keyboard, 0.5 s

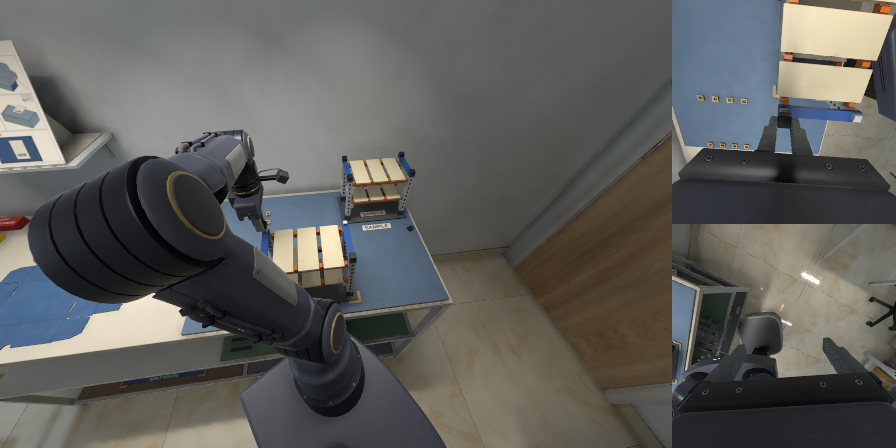R 513 330 -61, 0 100 0, 61 0 -80, 110. L -208 460 405, 0 100 -1, 13 0 -99, 18. Base. Head 53 49. Camera 726, 0 75 66, 100 0 0

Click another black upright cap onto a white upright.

L> a1 f16 w1 x18
